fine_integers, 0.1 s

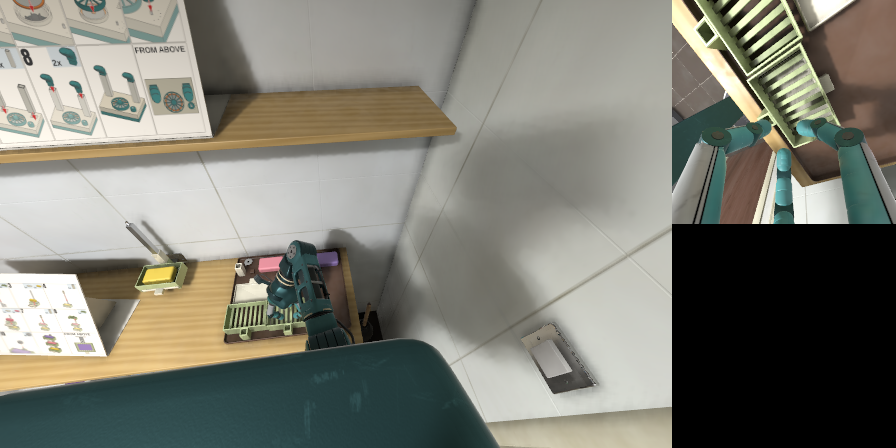R -73 395 903, -2 -13 -99, 88 47 -8, 35, tips 0 -26 153, 23 13 152, -22 13 152. Base. Head 83 49. Camera 40 78 1671, 8 65 -75, 99 -13 0
-7260,39545,90257,15876,26503,-1840,3542,0,-2608,15253,2275,1313,15221,-2224,1284,15224,0,0,0,14434,8502

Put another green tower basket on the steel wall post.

-7252,39545,90259,15876,26504,-1841,3549,0,-2553,15252,2296,1290,15216,-2188,1271,15232,-3,0,1,14495,8502
